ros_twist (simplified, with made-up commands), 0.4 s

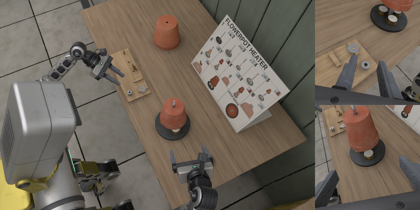R 468 -96 198, 21 79 -57, 97 -26 0, 104. L 362 344 118, 55 -57 -61, -72 -69 -1, 34. Base. Camera 290 -289 1079, 16 41 -90, 91 -42 -3

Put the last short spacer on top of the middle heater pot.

right_twist: {linear: {x: 0.000, y: 0.000, z: 0.000}, angular: {x: 0.00, y: 0.00, z: 0.00}}
right_gripper: {position: 0.104}
left_twist: {linear: {x: -0.003, y: -0.017, z: -0.042}, angular: {x: 0.00, y: 0.00, z: 0.05}}
left_gripper: {position: 0.034}
cmd_vel: {linear: {x: 0.000, y: 0.000}, angular: {z: 0.000}}
